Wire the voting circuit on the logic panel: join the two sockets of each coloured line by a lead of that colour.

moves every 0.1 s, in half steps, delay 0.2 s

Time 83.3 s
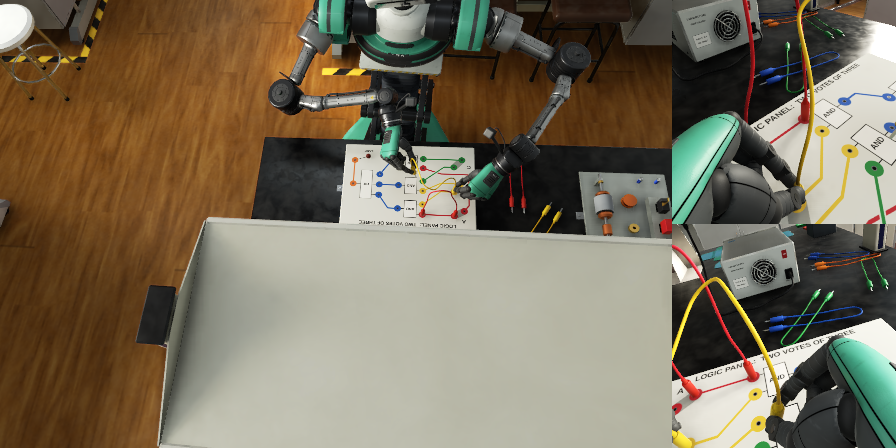C566 R527820432561566456442499418001t515535624i516557625m506545563r489542556l478542551e433809493 L564829419452584524549502587000t519462625i517447626m506456566r490459559l479459553e644794498

Rt503515495
L495530506
L496514505
L499500502t495492498
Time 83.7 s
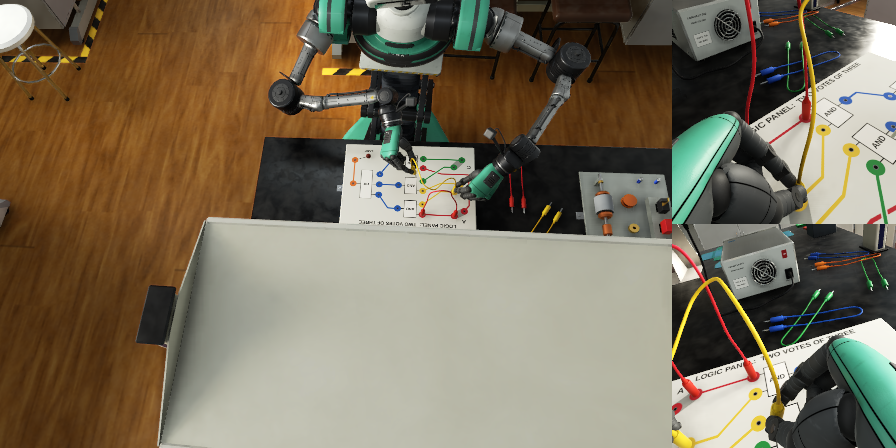C566 R527820432561567456442499418001t515535624i516557625m506545563r489542556l478542551e433809493 L564830419452584525549502587000t521462624i516446626m506456567r490458560l478459554e644794498

L497498500t495497498i500504498m500500502r500500501l501501501
Lt496504499i500495499m500499504r500500502l500500502
L499500502t496509500i499489500m500499504r500499504l501502503
Lt498510500i499488500m500499503r500499503l501502503
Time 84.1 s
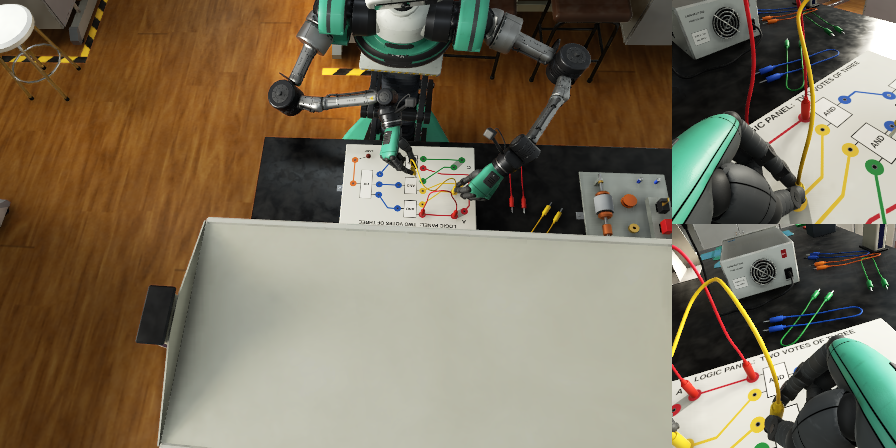C566 R527820431561567456442499418001t516535624i516557625m506545563r489542556l478542551e433809493 L564829419454585526549500587000t519462625i516446626m506456567r490458560l478460554e644794498

Lm500500502r500500502l501501503
L500500500i500497500m500500502r500501501
Lr500501501
R501500498 L503498500m500501501r500501501l500500501
